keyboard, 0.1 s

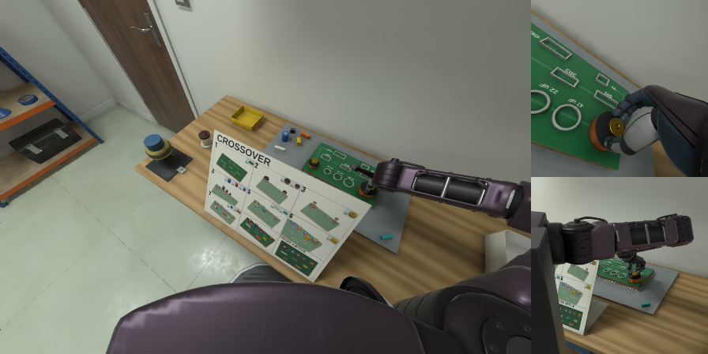R 360 534 302, 0 100 0, 74 0 67, 31, tips 12 18 105, 20 62 106, 5 61 105, -8 34 54, -18 33 48. Base. Camera 604, 0 84 54, 100 0 0

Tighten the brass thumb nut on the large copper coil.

> d1 r1 q9 x1 index 0 -1 0
